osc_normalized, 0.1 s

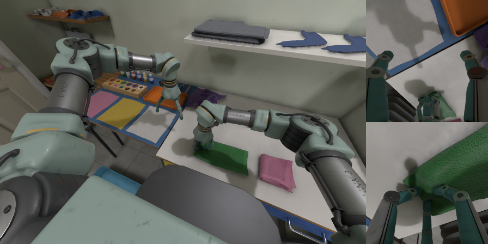R 439 70 770, 0 0 -100, -87 -49 0, 30, tips 0 -22 147, 20 12 146, -20 11 147. L 542 273 869, 0 0 -100, 100 -1 0, 142, tips 0 82 147, 71 -41 146, -71 -41 147. Base. Head 22 48. Camera 99 31 1322, 62 25 -75, 37 -93 0

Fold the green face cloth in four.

[0.000, 0.000, 0.000, 0.000, 0.000, 0.000, 0.71, 0.000, 0.006, 0.000, 0.000, 0.000, 0.000, 0.014, -0.008, 0.000, 0.000, 0.000, 0.000, 0.000, 0.000, 0.000, -1.00, 0.000, 0.000, 0.000, 0.000, 0.000, 0.000, 0.000, 0.000, 0.000, 0.000, 0.000, 0.000, 0.000, 0.000]
